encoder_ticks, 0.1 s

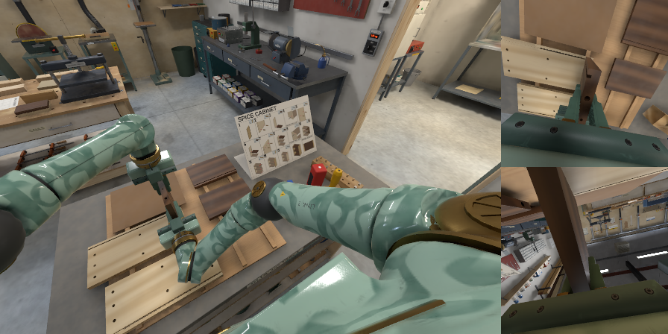R joints 58 -2 -125 65 9 -107 -15, 523 5 1016, 100 0 1, 0 100 0, 16. L joints 80 -3 -90 44 113 -100 78, 544 5 1089, 0 0 -100, 0 -100 0, 16. Torso joints 513. Base. Head -30 45. Camera 89 -41 1553, 61 -35 -71, -50 -87 0
2713,2020,620,2790,2146,836,1872,16,2964,2014,1029,2549,3331,911,2939,16,513,0,0,2048,1706,2560

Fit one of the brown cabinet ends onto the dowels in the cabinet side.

2695,2006,608,2748,2134,860,1881,0,2949,2002,1029,2520,3319,926,2916,0,512,0,0,2048,1708,2560
